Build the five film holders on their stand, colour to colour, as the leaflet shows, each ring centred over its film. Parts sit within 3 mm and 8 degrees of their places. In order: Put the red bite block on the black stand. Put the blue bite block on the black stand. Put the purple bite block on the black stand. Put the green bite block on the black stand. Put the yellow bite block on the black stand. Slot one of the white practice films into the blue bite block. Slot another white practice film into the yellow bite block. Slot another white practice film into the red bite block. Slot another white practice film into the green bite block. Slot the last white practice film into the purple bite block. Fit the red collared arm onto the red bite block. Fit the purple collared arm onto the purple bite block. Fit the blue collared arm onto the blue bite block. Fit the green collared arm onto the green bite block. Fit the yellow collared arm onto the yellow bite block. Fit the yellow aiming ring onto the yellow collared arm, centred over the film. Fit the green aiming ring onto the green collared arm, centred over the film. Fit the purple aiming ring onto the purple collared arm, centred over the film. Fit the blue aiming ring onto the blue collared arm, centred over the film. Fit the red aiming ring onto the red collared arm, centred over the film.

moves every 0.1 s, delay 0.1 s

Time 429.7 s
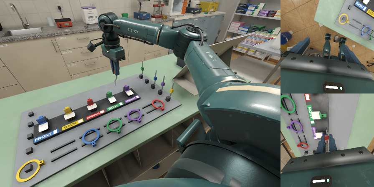C540 R468575377501600500426501568012e536529346 L403544253500600500573500568110e381507183 E457540

R468499478500460500500e476496497
R468499478500460501500e474496497
R469499479500460501500e474497496
R469499479500461500500
R471500480500464500500
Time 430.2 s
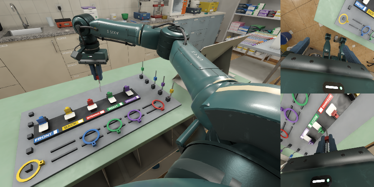C540 R450575365501600499400501496012e522528345 L403544253500600500573500568110e381507183 E457540

R475501483499470501500
R482505488499478501500
R490509493500486500500
R495509496500493500500
hold
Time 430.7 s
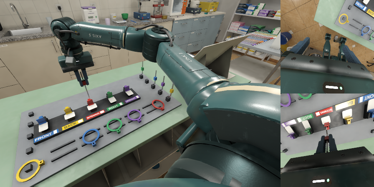C540 R439577357502600499414501448012e511528342 L403544253500600500573500568110e381507183 E457540

hold
hold
R500502501501500500500
R500504501
R500505501
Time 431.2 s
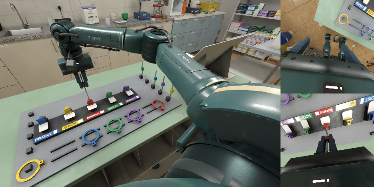C540 R438578357501600499416501446012e511529342 L403544253500600500573500568110e381507183 E457540

R500506500
R499507500
R500507500
R500506499
R501505499
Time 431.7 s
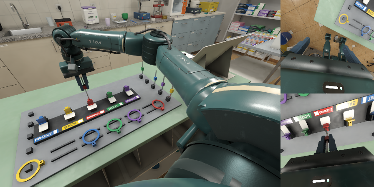C540 R438582357501600500415501447012e511531342 L403544253500600500573500568110e381507183 E457540

R501505499
R501505499
R501504499
R501504500
R501503500
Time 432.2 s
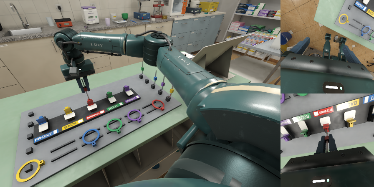C540 R438585357501600500416501447012e512532343 L403544253500600500573500568110e381507183 E457540

R501502500
hold
R500501499
hold
hold
R501501500500499499518
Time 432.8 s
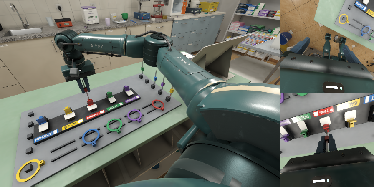C540 R438585357501600500415501447012e512532343 L403544253500600500573500568110e381507183 E457540

hold
R500500500500500500500
hold
R500498500
R500490500
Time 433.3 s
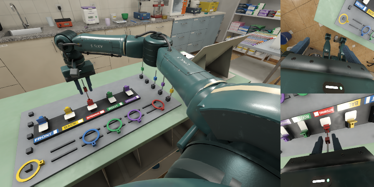C540 R439585357502600500416501446030e512532343 L403544253500600500573500568110e381507183 E457540

R500480500
R500467500
R501458500
R505455500500502500500
R511457502500506500500
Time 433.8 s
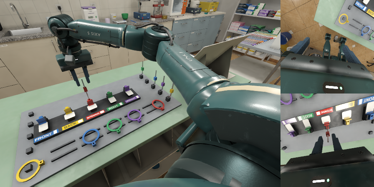C540 R439569357501600500416501446030e512524341 L403544253500600500573500568110e381507183 E457540

R526467507500513500500
R541480511500520500500
R552494514500526500500
R558503515500529500500
R560508515500530500500
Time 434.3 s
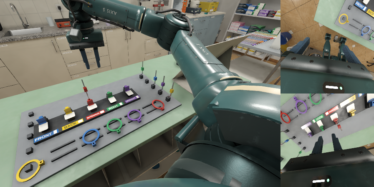C540 R459557362501600501402501479030e533521345 L403544253500600500573500568110e381507183 E457540

R560509515500530500500e556506499
R560510515500529500500
R559510515500529500500
R559510515500530500500
R560509515500530500500
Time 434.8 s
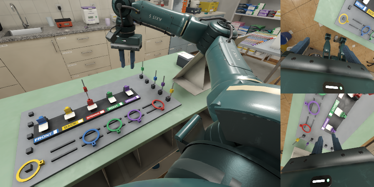C540 R493562370500600501407500536030e563527342 L403544253500600500573500568110e381507183 E457540

R560509515500530500500
R558510515500529500500
R553515514501526500500
R544522512501522500500
R527530507500514500500
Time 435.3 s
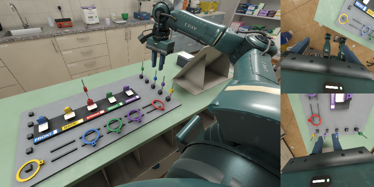C540 R524569378500600502439499579030e583533331 L403544253500600500573500568110e381507183 E457540

R512534504500506500500
R503530502500502500500
R501521500
R500511500
hold
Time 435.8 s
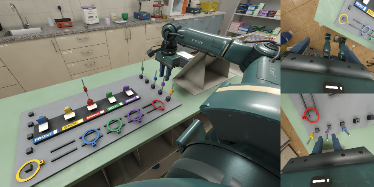C540 R530584379501600502447499585030e586536329 L403544253500600500573500568110e381507183 E457540

hold
hold
hold
R500507500
R500514500499501500500
R500518500
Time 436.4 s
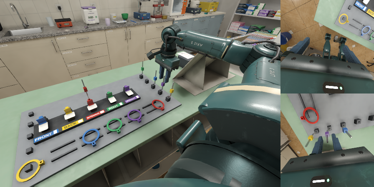C540 R530587379500600501447499585030e586536329 L403544253500600500573500568110e381507183 E457540

R499519500
R499515500
R500510500
R500505500
hold
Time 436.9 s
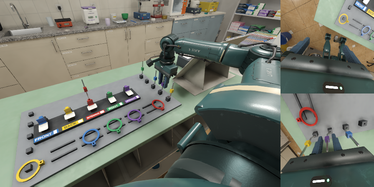C540 R529594379501600501447499585030e586537329 L403544253500600500573500568110e381507183 E457540

hold
R500500500500500500470
hold
hold
hold
hold
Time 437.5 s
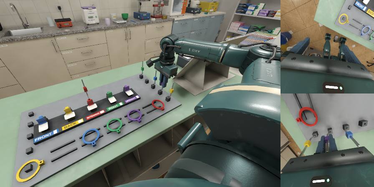C540 R529594379500600501447499585013e586537329 L403544253500600500573500568110e381507183 E457540

hold
R500499500
R501491500
R501480500
R500472500501501500500
R498470500501503500500
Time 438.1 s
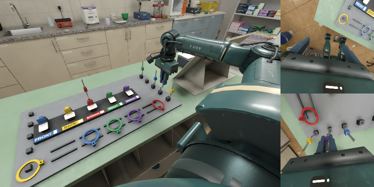C540 R529587379500600501448499585012e586536329 L403544253500600500573500568110e381507183 E457540

R494474501500511500500
R489480501499520500500
R483487501499529500500e487493508
R479491502500537501500e486493509
R478495502500541501500e484494510
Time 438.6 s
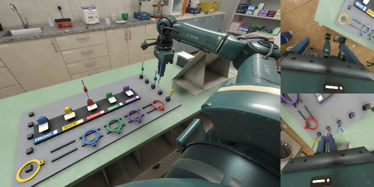C540 R523577380501600501482499598012e582534332 L403545253500600500573500568110e381507183 E457540

R477498501500542501500
R476498502500543501500
R476499502499543501500
R476499502499543501500
R476498502500544500500
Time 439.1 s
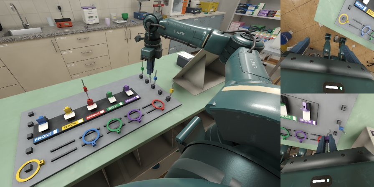C540 R509575381501600500566499575012e571531339 L403544253500600500573500568110e381507183 E457540

R476498502500544500500
R476499501500543500500
R476499501500543501500e480494507
R477498502500544501500e480492506
R477498502500544500500
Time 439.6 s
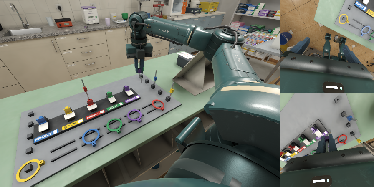C540 R496575382501600500600499501012e559529343 L403544253500600500573500568110e381507183 E457540

R476499502500543500500
R476499502500543500500
R477498502500542500500
R480500501500537500500
R484503501500530500500
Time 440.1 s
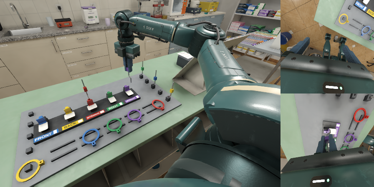C540 R483574383502600500571499430012e547527346 L403544253500600500573500568110e381507183 E457540

R489507501500520501500
R494510500500512501500
R498507500
R499502500500501500500
R500500500
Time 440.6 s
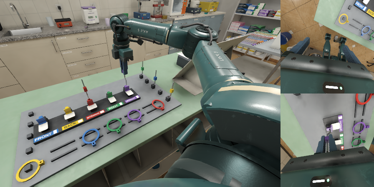C540 R480577383501600500554499416012e544528346 L403544253500600500573500568110e381507183 E457540

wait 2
R500502501
R500504501500501500500
R499506501
R500507500
R500507500
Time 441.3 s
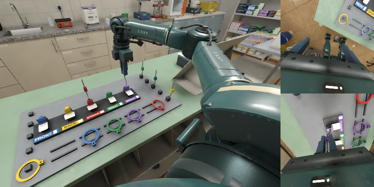C540 R480579384501600500554499416012e544529346 L403544253500600500573500568110e381507183 E457540

R500506500
R500505500
R501506499
R501505499
R501505499
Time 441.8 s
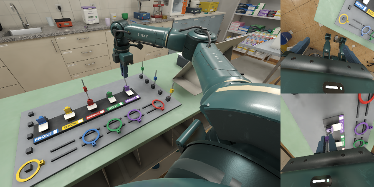C540 R480582383501600500554499416012e545530346 L403544253500600500573500568110e381507183 E457540

R501505499
R500504500
R500502500
R500502500
hold
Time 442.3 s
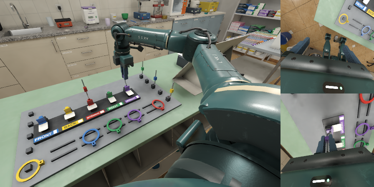C540 R480585383501600500554499416012e545531346 L403544253500600500573500568110e381507183 E457540

hold
R500501500500500500518
hold
hold
hold
hold
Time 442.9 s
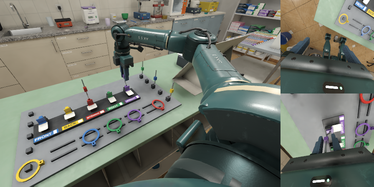C540 R480585383501600500554499416030e545531346 L403544253500600500573500568110e381507183 E457540

hold
R500495500
R500487500
R500476500
R500466499
R502460500
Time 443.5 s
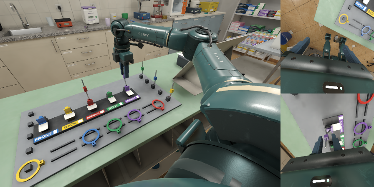C540 R480577383501600500553499416030e545528346 L403544253500600500573500568110e381507183 E457540

R504458501
R511464503501500498500e501482497
R523475506502500497500
R536488509503500496500
R547502512504500494500
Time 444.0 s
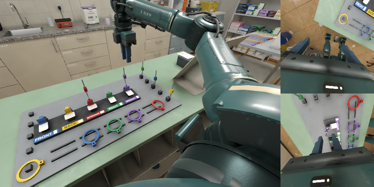C539 R488559385504600502553500415030e549521344 L403544253500600500573500568110e381507183 E457540

R553512514505500493500
R554517515505500494500
R550522513504500494500
R543528511504500494500
R530533508503501496500
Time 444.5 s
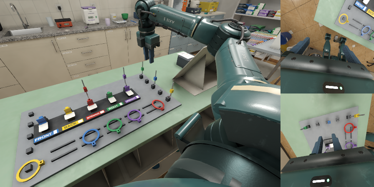C540 R513566391514599510554500416030e564526341 L403544253500600500573500568110e381507183 E457540

R514535504
R504532501
R501524501
R500514500
R499505500
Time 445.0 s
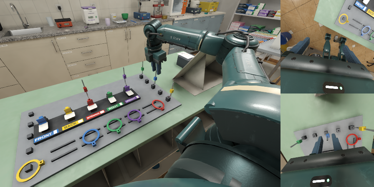C540 R522583394518598512553501415030e570532339 L403544253500600500573500568110e381507183 E457540

hold
R500500500
hold
R500504500
R500510500
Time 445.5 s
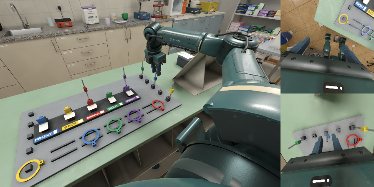C540 R522585394518598512553501415030e570532339 L403544253500600500573500568110e381507183 E457540

R500515500
R499518500
R500516500
R500512501
R500507500
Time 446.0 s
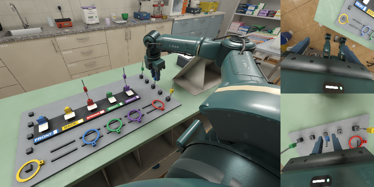C540 R522593394518598512553501415030e570534339 L403544253500600500573500568110e381507183 E457540

R499503500
hold
hold
R500499500500500500470
hold
R500500500
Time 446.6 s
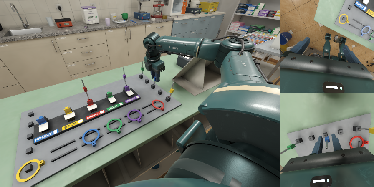C540 R522594394518598512553501415025e570534339 L403544253500600500573500568110e381507183 E457540

hold
hold
hold
R500499500
R500491500e499494500
R500482500
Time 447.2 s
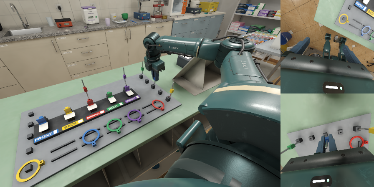C540 R522592394518598512553501415012e570533339 L403544253500600500573500568110e381507183 E457540

R500474500500499500500
R498471499500498500500
R489471494498492499500
R477473487496483499500
R462480480494473500500
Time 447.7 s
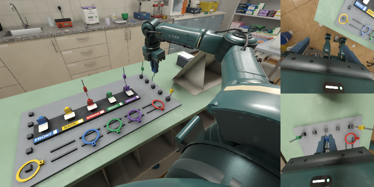C540 R516577391517598511564498423012e568530340 L403544253500600500573500568110e381507183 E457540

R451489475492466500500
R446493473492462500500
R445494472493460501500e469492508
R445494471493460502500e469492506
R445493471493461503500e466493505
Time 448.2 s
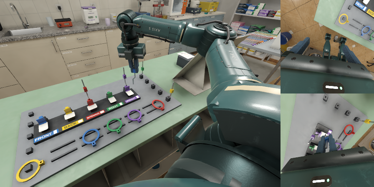C540 R487572376509599506599492486012e552525345 L403544253500600500573500568110e381507183 E457540

R445494472494461503500
R445494472496460503500
R445494472496460504500
R445493472496460505500
R445493472497460505500
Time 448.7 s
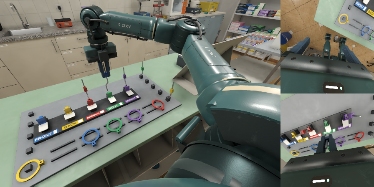C540 R456569361500600499581500559012e529524345 L403544253500600500573500568110e381507183 E457540

R445493472499460505500
R445493472499460506500
R446494472499460507500
R445494472500460507500
R445493472501461508500
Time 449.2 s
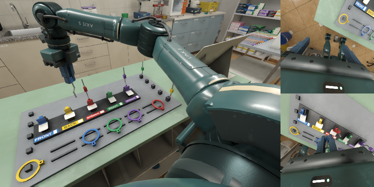C540 R425565345492599493516508598012e503523338 L403544253500600500573500568110e381507183 E457540

R445493472502461508500
R447495473503462508500
R454502477503467508500
R463511482502474507500
R478523490501485504500
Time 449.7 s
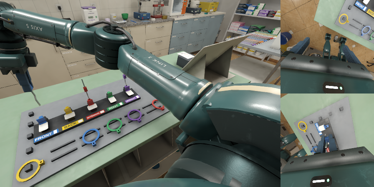C540 R399565331485598488451503587012e479524320 L403544253500600500573500568110e381507183 E457540

R490531497501494502500
R497528501501498501500
R500520501
R501510500500500500500
hold
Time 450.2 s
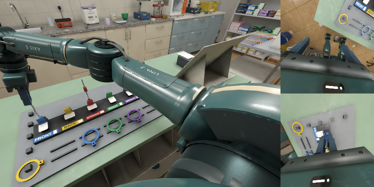C540 R396577330484598488446501584012e478530319 L403544253500600500573500568110e381507183 E457540

R500500500
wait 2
R500502500
R500504500
R500505500
R500506501
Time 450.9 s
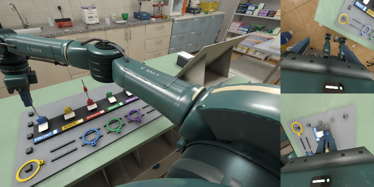C540 R396579330484598488446501584012e478531320 L403544253500600500573500568110e381507183 E457540

R500507501
R500506500
R501506499
R501505499
R501505499
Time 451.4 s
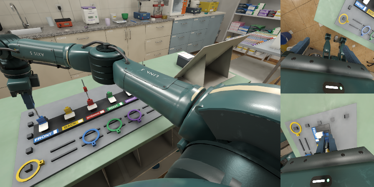C540 R396582330484598488446501584012e479533321 L403544253500600500573500568110e381507183 E457540

R501505499
R501504499
R501504499
R500503499
R500503499
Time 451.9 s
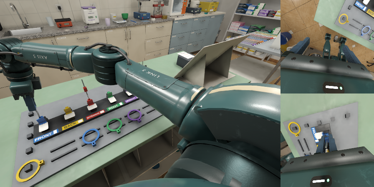C540 R396584330483598489446500584012e479534322 L403544253500600500573500568110e381507183 E457540

hold
hold
R501503499500500500518
hold
hold
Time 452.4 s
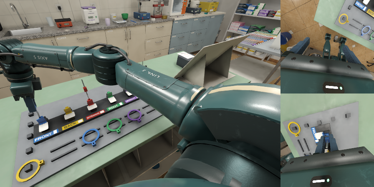C540 R397585330483598489446500584025e480535322 L403544253500600500573500568110e381507183 E457540

hold
hold
hold
R499494500
R500485500
R502476502
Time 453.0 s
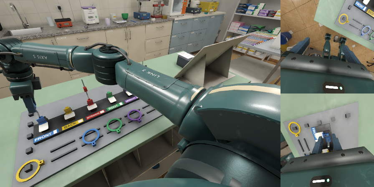C540 R397583330483598489446501584030e479534322 L403544253500600500573500568110e381507183 E457540

R505468504500502500500
R514467512500506499500
R527474523500511498500
R537483533500515498500
R544491539500518498500
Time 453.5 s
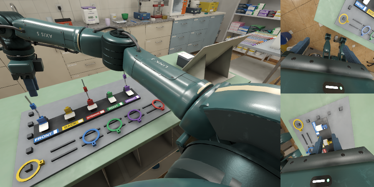C540 R408567339484598492460501592030e490526330 L403544253500600500573500568110e381507183 E457540

R547495540501520498500
R547495540501520498500
R547495541500520498500e541494518
R547496541500520498500
R547496541501520499500
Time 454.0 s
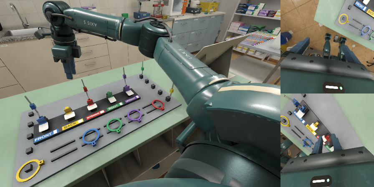C540 R434565362485599499498501600030e514524342 L403544253500600500573500568110e381507183 E457540

R547495541501520499500
R547495541501520499500
R546495541501520500500
R547495541501520500500
R547496541501520500500
